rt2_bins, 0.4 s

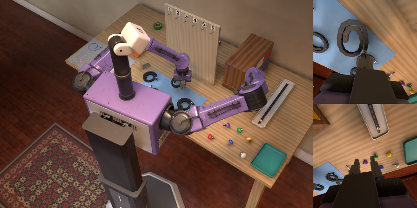R 506 -394 134, -7 5 -100, -45 -89 -1, 33. L 518 -24 79, 0 -2 -100, 32 -95 2, 2. Base. Camera -662 -608 1597, 52 34 -78, 48 -88 -7

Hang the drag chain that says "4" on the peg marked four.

0 107 211 152 147 154 49 165 141 129 211 107 134 210 254 128 128 128
